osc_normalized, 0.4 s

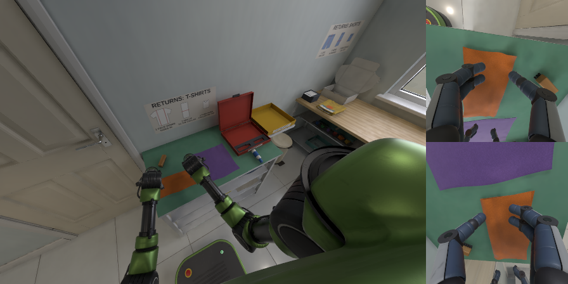R 566 -112 845, 17 0 -98, -98 8 -17, 39, tips 0 -28 146, 12 29 147, -12 28 147. L 570 89 845, 17 1 -99, 98 8 17, 40, tips 0 29 145, 12 -28 146, -12 -28 146. Base. Camera 103 -34 1615, 60 -29 -75, -43 -90 0

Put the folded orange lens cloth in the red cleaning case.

[0.058, 0.000, 0.036, -0.003, 0.143, 0.018, 0.43, 0.000, -0.012, 0.000, 0.000, 0.000, 0.007, 0.000, 0.006, 0.000, 0.044, -0.006, 0.032, 0.001, 0.141, 0.006, 0.42, 0.000, 0.007, 0.003, 0.000, 0.000, 0.000, 0.000, 0.000, 0.000, 0.000, 0.000, 0.000]
